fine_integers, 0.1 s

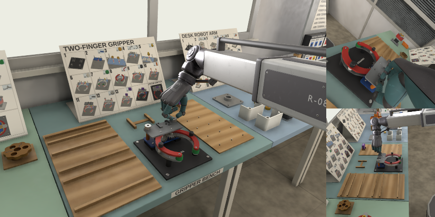R 695 -14 67, -1 -1 -100, -15 99 -1, 0, tips 18 33 104, 19 62 104, 6 33 80, -8 30 72, -17 31 64. Base. Camera 83 401 510, 75 -45 -48, -49 -87 5
69525,-1394,6650,2341,-31234,103,32,1773,3256,10395,1860,6237,10430,640,3338,7984,-816,2963,7220,-1724,3134,6399,0,0,0

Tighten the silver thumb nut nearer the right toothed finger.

69414,-1430,6570,-5023,-30969,-32,35,1773,3956,10095,1960,5437,10030,640,3238,7584,-816,2862,6820,-1624,3134,6099,14,-13,0
